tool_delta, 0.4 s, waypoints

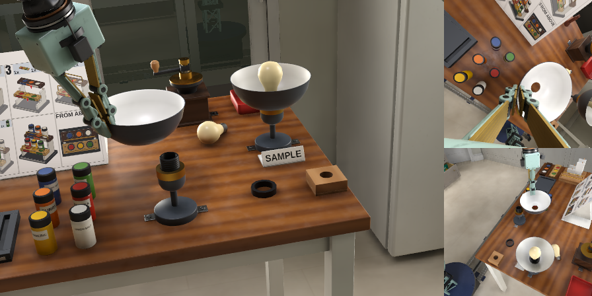R -270 500 1130, 20 96 21, 66 -29 69, 5. Camera 703, -3 45 89, 100 7 0

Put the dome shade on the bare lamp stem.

R437491475499489529495
